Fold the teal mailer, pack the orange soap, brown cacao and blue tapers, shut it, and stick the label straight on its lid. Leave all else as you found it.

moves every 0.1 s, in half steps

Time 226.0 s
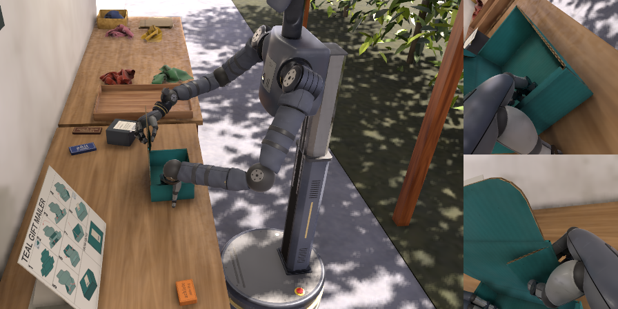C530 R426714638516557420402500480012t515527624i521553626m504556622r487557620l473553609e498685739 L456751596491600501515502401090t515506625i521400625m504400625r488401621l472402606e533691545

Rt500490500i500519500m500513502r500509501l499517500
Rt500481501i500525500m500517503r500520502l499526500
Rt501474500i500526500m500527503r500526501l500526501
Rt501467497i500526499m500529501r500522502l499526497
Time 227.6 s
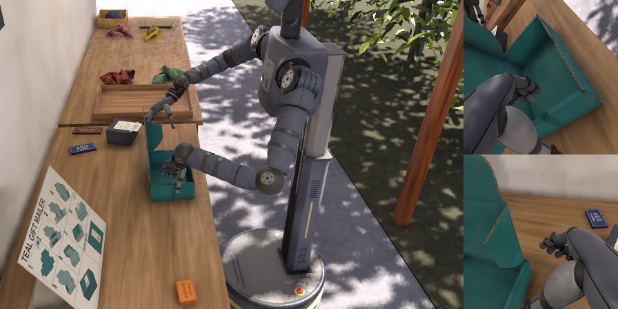C530 R438715669514579440402501480090t515495625i521599626m504599626r487599622l473596606e508670761 L460731593482598494530500405088t515506625i521401625m505406627r488401621l472402606e541687536

R596512483563496504500 L533442466504442500500m499493498
R597516443564496502500 L535470456506426493500
R599518423566496501500 L537480450507420490500
R599518418562498501500 L534480449509418491500e568510500
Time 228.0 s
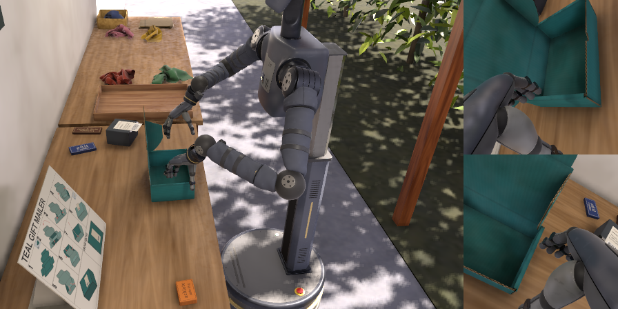C530 R457719660514596477403509479090t515495625i521599626m504599626r487599622l473596606e504678752 L467724584490599491570501429090t515506625i521401625m504401625r488401621l472402606e555686530

R592516426555498501500e435560365 L531480451512418492500
R569510445542496501500e447536388 L518482457518418492500
R533506472522496501500e471516436 L497484460527422492500
R507504492508498499500 L484488464534426493500
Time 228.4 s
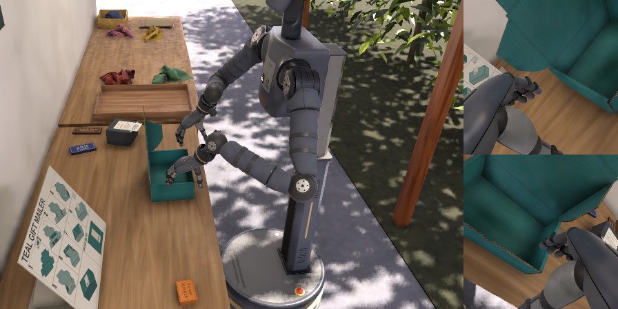C530 R472721650512599507403514481090t515495625i521599626m504599626r487599622l473596606e495688731 L471719574498600503598503482090t515506625i521401625m504401625r488401621l472402606e565690534

L480490470532432494500
L485494476524448496500
L494500487513474499500
hold
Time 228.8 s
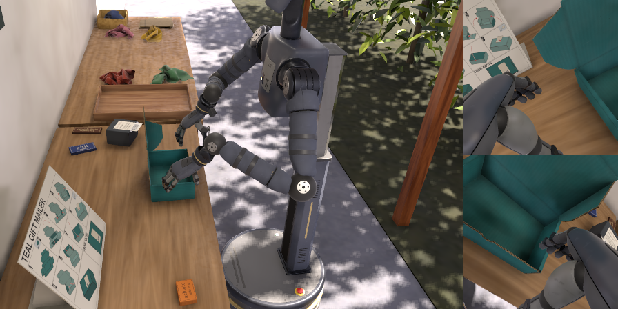C530 R472721651513599508403514481090t515495625i521599626m504599626r487599622l473596606e494688731 L468717570496598520598500520090t515506625i521401625m504401625r488401621l472402606e567695540

hold
hold
R500504500
hold
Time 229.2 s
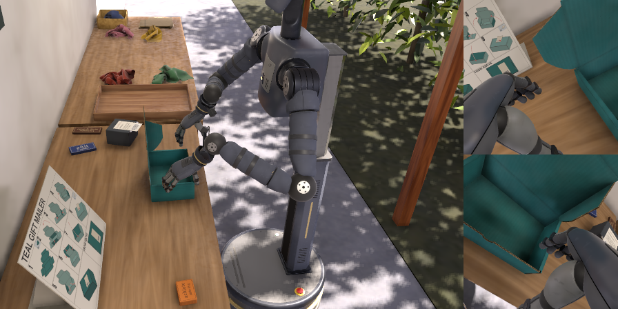C530 R471721650513599508403514481090t515495625i521599626m504599626r487599622l473597606e494688730 L468717570496598520598500520090t515506625i521401625m504401625r488401621l472402606e567695540

R503502501 L503500501
L504500500
R503502501 L503500501
L501502502
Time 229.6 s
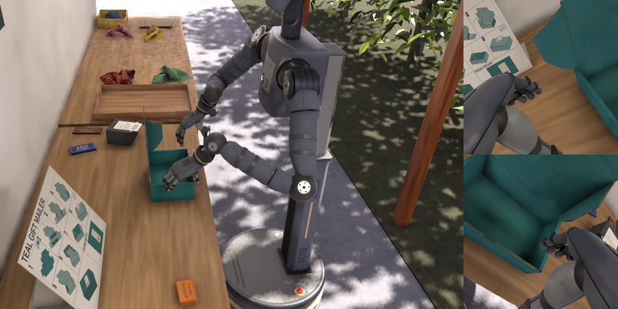C530 R472721650513599508403514481090t515495625i521599626m504599626r487599622l473597606e495688731 L468717570496598520598500520090t515506625i521401625m504401625r488401621l472402606e567695540

hold
hold
R488514477 Lt500492500i500510501m500508500r500509500l500508503
R474528452 L495502498503500501500t500489500i500514501m500512500r500512500l500511504
R465540437 L461502491519500503500t500490500i500512500m500512500r500512500l500512502
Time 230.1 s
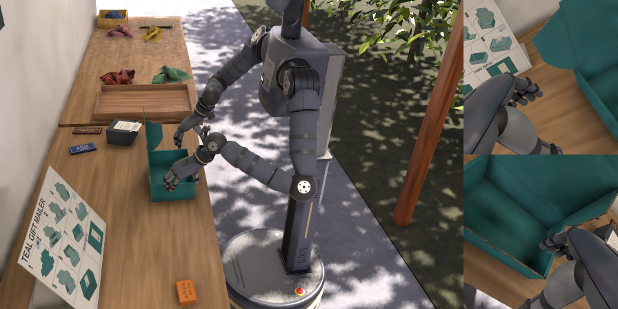C530 R470723647513599508403515481090t515495625i521599626m504599626r487599622l473597606e493689726 L468717571496598520598500520080t515501625i521407626m504405625r488406622l473408608e567695540

R464550435 L429500484538500507500t500490500i500510500m500512500r500512500l500510500
R472572453 L420498483555498510500t500490500i500510500m500512500r500512500
R486588478499500503500e514514487 L427498484566498514500t500491500i500510500m500511500r500505500l499502499
R498592496e520514500 L428498486569498517500t500491500i500505500m500505500r500505500l499502500
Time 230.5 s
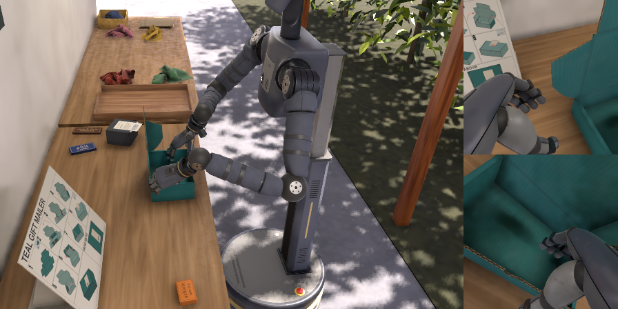C530 R463738635513599508403515481090t515495625i521599626m504599626r487599622l473597606e494693717 L452716568490583555598499520049t515487625i521423626m504423626r488422622l473421609e559696541

R503584501e521514502 L422498487564498515500t500498499i500503499
R503566501 L403500484544498511500t501489498i500508499m500504499l500502500
R498544501 L392502489522498505500t500499500i500501500m500501500
R501528502 L414502523508498503500t500492499i500503499m500503499
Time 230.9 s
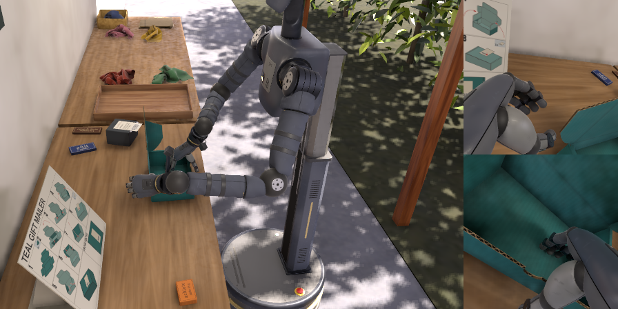C530 R463749635511599507403512481088t515495625i520597626m503597625r487599622l473597606e497695716 L432714567484558580598500520035t515478624i521429625m504427625r488425622l472423609e541696547

R502526505i501502499 L449504553t500503500i500496500m500499500
Rt500499499m501503500 L497506543499498498500t500502500
Ri501503499 L539506520i500497501
L560510512
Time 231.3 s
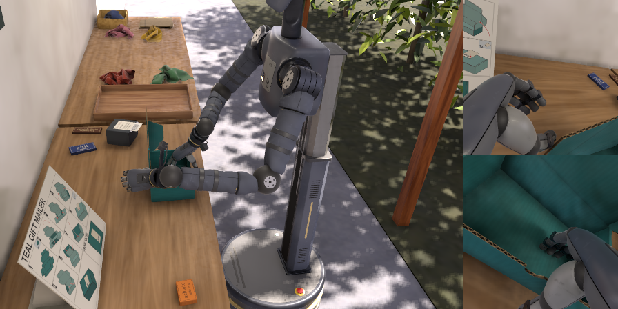C530 R463750635509599506402510481088t515495624i520597625m504597625r487599622l473598606e498695717 L429714575483558580598500521038t515479624i521426625m504426625r488425622l472423609e541698550

Ri501503499m501504500 L560510521
Ri502503500m501504501 L550512532t500502501
Rt500501501i502503500 L539512544
Rm502505501 L522510549t501505501e526514523
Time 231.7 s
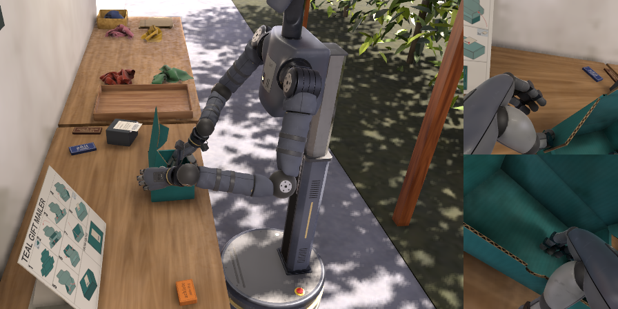C530 R463750635508599506402509481089t515494624i520598626m503598625r487599622l473598606e498695717 L442715581483558580598500521037t514478624i521426626m504426625r488425622l472423609e553701551

Ri502504499 L507508550
Ri502504499 L494504549t502506501
L486502548
Rm501506501 L479498547t503505501
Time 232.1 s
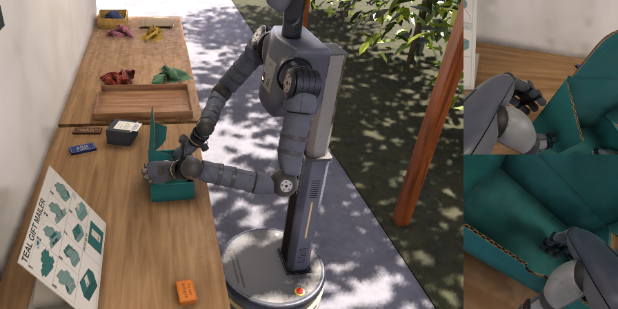C530 R464750635508599506402509481089t515495625i521598626m504598625r487599622l473598606e498695717 L443715591483558580598500521041t514481625i521426626m504426625r488425622l472423609e554703556

Ri502504499 L478498543t503503500
L484500527
R499524503502498490500i502504499 L490504511t503500500
R502522504 L495506502
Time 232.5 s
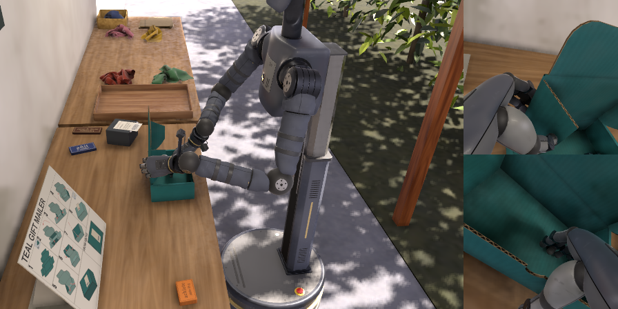C530 R463750635508599507402509481090t515495625i523602625m504597625r487599622l473598606e498695716 L441714597483558580598500521043t515484625i521426626m504426625r488425622l472423609e551704559

Ri499500500m502508502 L496506500500500500500t502498500
Ri498498501m502508502
Rt500499499i498497501m502508502 Li500505500m500504500r500504500l500505500
Rm502509501 L492504506t500499500i500506500m500505500r500505500
